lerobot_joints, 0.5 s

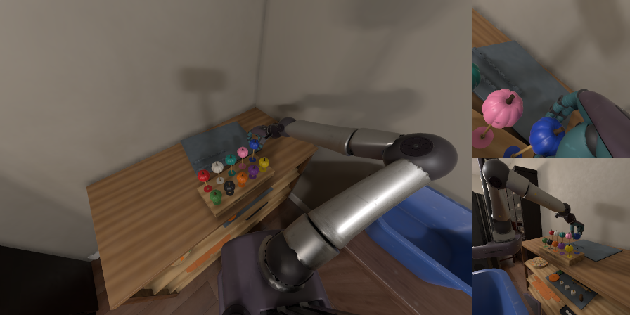R joints 67 51 71 105 -38 22 -20, 572 -34 179, 11 7 -99, 84 53 14, 46, tips 15 15 124, 24 77 125, 6 77 125, -10 42 56, -22 42 51. Torso joints 638. Base. Head -8 50. Camera 18 141 759, 63 -9 -77, -14 -99 0
{"j1.pos": 66.7, "j2.pos": 51.3, "j3.pos": 71.1, "j4.pos": 105.3, "j5.pos": -38.4, "j6.pos": 22.1, "j7.pos": -20.3, "grip.pos": 48, "thumb_x.pos": 15.3, "thumb_y.pos": 15.4, "thumb_z.pos": 124.2, "index_x.pos": 23.9, "index_y.pos": 76.8, "index_z.pos": 125.2, "middle_x.pos": 6.5, "middle_y.pos": 77.0, "middle_z.pos": 125.2, "ring_x.pos": -10.1, "ring_y.pos": 42.5, "ring_z.pos": 56.1, "little_x.pos": -21.9, "little_y.pos": 41.5, "little_z.pos": 51.1, "t1.pos": 638.3, "forward.pos": 0.0, "left.pos": 0.0, "turn_left.pos": 0.0, "pan.pos": -8.1, "tilt.pos": 50.2}

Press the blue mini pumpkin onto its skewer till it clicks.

{"j1.pos": 65.4, "j2.pos": 52.3, "j3.pos": 68.9, "j4.pos": 105.5, "j5.pos": -39.4, "j6.pos": 20.2, "j7.pos": -20.4, "grip.pos": 33, "thumb_x.pos": 16.4, "thumb_y.pos": 32.9, "thumb_z.pos": 121.3, "index_x.pos": 22.8, "index_y.pos": 67.7, "index_z.pos": 124.0, "middle_x.pos": 6.4, "middle_y.pos": 67.8, "middle_z.pos": 123.2, "ring_x.pos": -10.4, "ring_y.pos": 42.3, "ring_z.pos": 56.3, "little_x.pos": -21.2, "little_y.pos": 40.7, "little_z.pos": 51.8, "t1.pos": 638.2, "forward.pos": 0.0, "left.pos": 0.0, "turn_left.pos": 0.0, "pan.pos": -8.1, "tilt.pos": 50.2}
